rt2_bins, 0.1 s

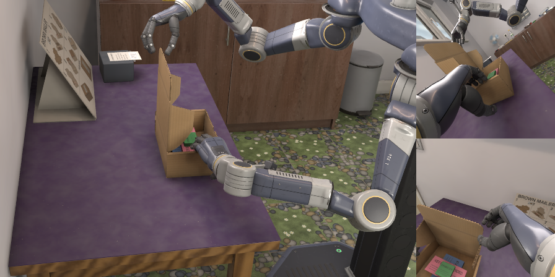R 615 -227 282, 16 49 -85, 98 -2 18, 28, tips 15 26 124, 21 68 125, 4 69 125, -13 70 121, -28 72 109. L 518 32 66, 7 -61 -79, -9 78 -61, 68, tips 15 -6 124, 21 -88 125, 4 -88 125, -13 -88 122, -27 -90 109. Base. Camera 860 1229 876, -23 -83 -51, -97 23 7

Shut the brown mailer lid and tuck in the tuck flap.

0 128 140 127 121 128 126 176 128 125 129 128 129 129 128 128 128 128 128 128 128 128 128 128 128 123 128 128 128 76 128 128 128 128 128 128 128 128 128 128 128 128 128 128 128 128 128 128
